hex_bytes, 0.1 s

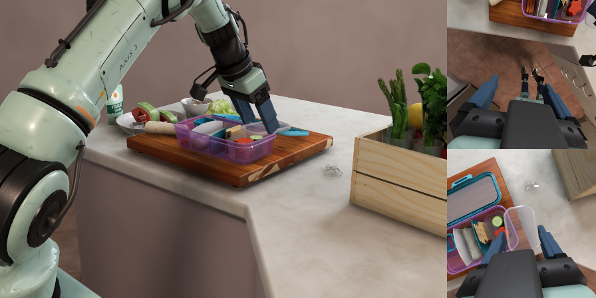R 73 304 1029, 38 88 27, 58 0 -82, 67. L -210 153 1026, 0 100 0, 73 0 -69, 94. Camera 443, 0 33 94, 100 0 0

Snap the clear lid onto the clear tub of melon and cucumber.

82676282584D7FC762510800800800800800800000
